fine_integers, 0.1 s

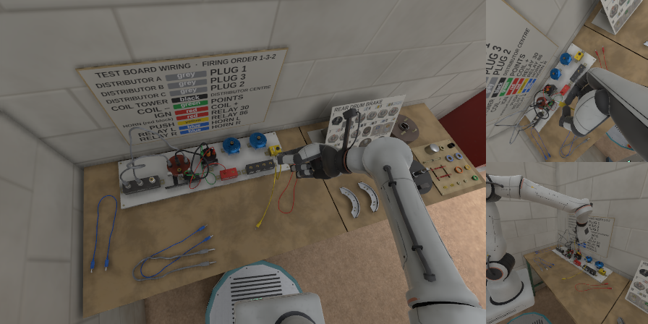R 588 46 399, 11 89 -44, 50 -43 -75, 0, tips 25 53 155, 26 78 157, 9 65 88, -15 61 79, -32 59 72. Base. Camera 300 244 989, 42 -14 -89, -9 -99 11
58806,4620,39904,-19987,-4655,-4375,0,2466,5318,15455,2602,7799,15673,947,6463,8849,-1467,6126,7923,-3165,5930,7194,0,0,0

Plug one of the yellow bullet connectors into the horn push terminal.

60715,3904,37297,-19212,-1847,-4490,0,2566,6414,14951,2812,6653,15023,947,6418,8888,-1456,6128,7922,-3079,5924,7231,1,8,-4
